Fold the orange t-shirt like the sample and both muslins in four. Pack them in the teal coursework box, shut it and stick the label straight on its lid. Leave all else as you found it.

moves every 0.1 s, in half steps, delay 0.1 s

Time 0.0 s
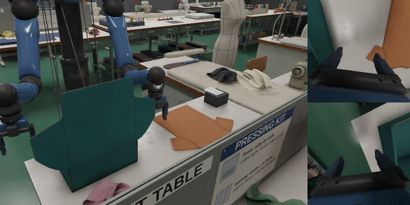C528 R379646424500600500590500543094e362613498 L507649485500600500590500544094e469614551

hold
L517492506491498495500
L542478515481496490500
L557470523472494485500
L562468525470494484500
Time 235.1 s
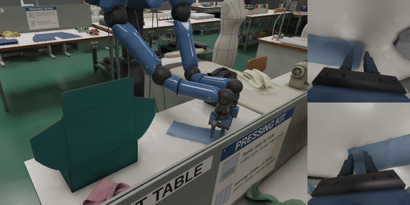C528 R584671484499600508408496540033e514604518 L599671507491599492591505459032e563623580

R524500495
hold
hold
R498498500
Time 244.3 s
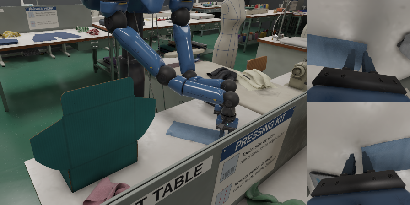C528 R593673481506600505408504539024e519602515 L595673509496599490592500461024e560631583

hold
R500500500
hold
hold
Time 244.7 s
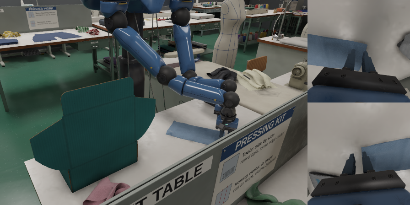C528 R593673481506600505408504539024e520602515 L595673508496599490592500461024e560631583

R473496511500500500509 L477496509500500500509
R446496523500500502519 L456494518500500500518
R431496529 L446494523
R431492529500498502521 L446492523498500500528
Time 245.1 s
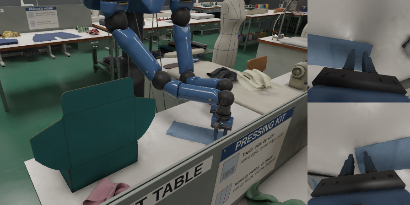C528 R586672484505600505408503539038e514610518 L589672511496599490592500461029e557632585

R433494529 L448494523
R437494526502500502509 L450496520500498502510
R437496526502500502500 L450496520
R435496526500498502509 L448494521500500502509
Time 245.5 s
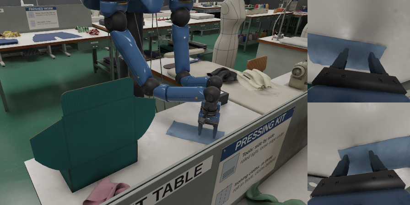C528 R571671490505600506408502538060e501622524 L578671516495599489593500462061e552635592

R433496529500498504500 L448494521498500500500
R439494526 L452494520
R464496517 L469496514
R489500505
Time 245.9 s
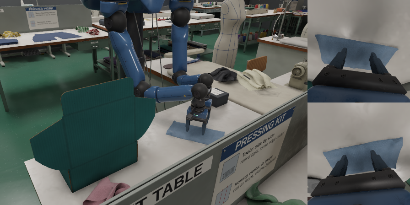C528 R558670496503600506407501537069e489629530 L567670520496599489593500462070e547636598

hold
hold
hold
hold
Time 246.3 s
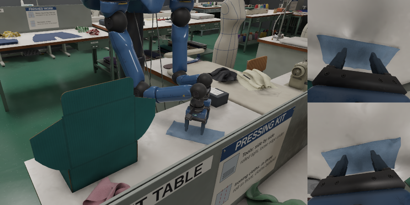C528 R558670496503600506407500537069e488630531 L567670520495599489593500462070e547637599

R498514500 L500516500504500500500
R500532500498500500500 L502532500506500499500
R500540498 L504538500506500497500
R500536498498500500500 L504536500506500497500
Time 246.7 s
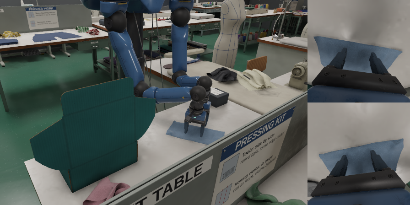C528 R558674496503600505407501537069e488630531 L567674520496600492593501462070e547636599

R500526500 L502526500
R500516502 L500514500
R500510500 L500510500
R500510500 L500510500
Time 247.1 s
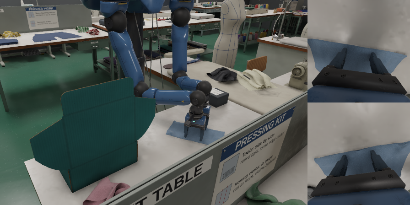C528 R558680495503600505407501537069e487630532 L568679520497600494593501462070e547636599

R500510500 L500510500
R500508500 L500510500
R500510500
hold
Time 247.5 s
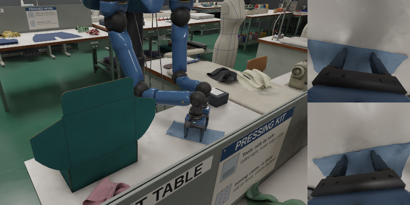C528 R558681495502600504407501537069e487630532 L568681520497600493593500463070e547636599

R500508500500500500496 L500506500502500500496
hold
L500506500500500502500
hold
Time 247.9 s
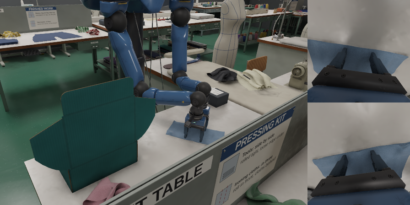C528 R558681495502600504407500537066e487630532 L568681520498600494593500463070e547636599

hold
hold
hold
hold
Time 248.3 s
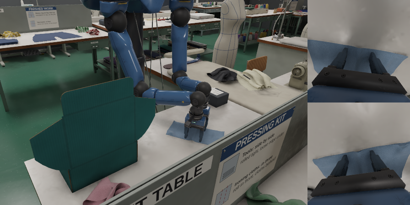C528 R558681495502600504407500537066e487630532 L568681520497600494593500463066e547636599

R500508500502500498496 L500508502500500500496
R500510500
hold
R500510500500500500500
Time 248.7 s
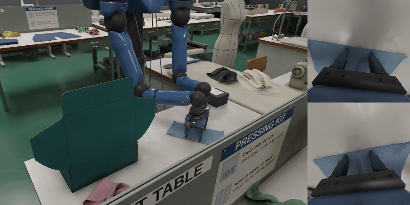C528 R558681495502600505407500537062e487630532 L568681520498600493593500463062e547636599

R500510500500500500496 L500508500500500502496
hold
R500508500
hold
R502508500502500498495 L500508502502500500495
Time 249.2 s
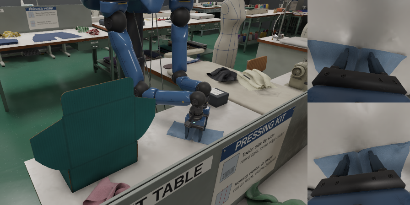C528 R558681496502600504407500537058e487630532 L568681520497600493593500463058e547636599

hold
R500510500
hold
R500510500500500500496 L500508500500500502497
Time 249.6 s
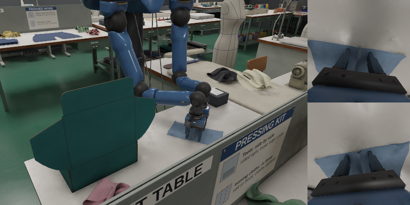C528 R558681496502600505407500537053e487630532 L568681520498600494593500463053e547636599

hold
L500506500500500500497
hold
R500508500502500498496 L500508500500500502497
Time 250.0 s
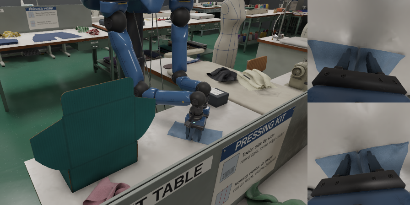C528 R558681496502600504407500537050e487630532 L568681520498600494593500463048e547636599

hold
R500510498
hold
R500510500500500500496 L502508500500500500497
hold
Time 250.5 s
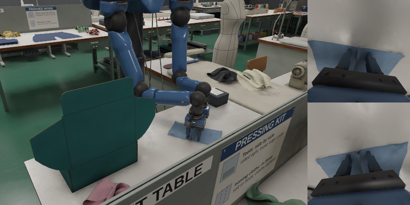C528 R558681496502600505407501537046e487630532 L567681520497600494593500463045e547636599

R502508498
hold
R502508500502500500495 L500506500500500502496
R500510500 L500508500
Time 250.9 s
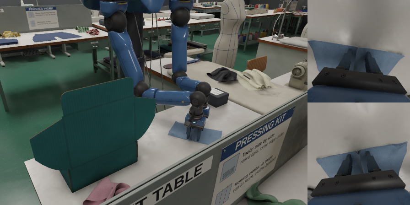C528 R558681496502600504407500537037e487630532 L568681520497600494593500463038e547636599

hold
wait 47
R500510500500500500496 L500508500500500500496
hold
R500508500 L500506500500500502496
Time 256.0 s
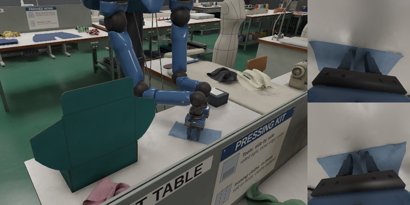C528 R558681496502600504407500538037e487630532 L568681520498600493593500463038e547636599

hold
hold
hold
hold
hold
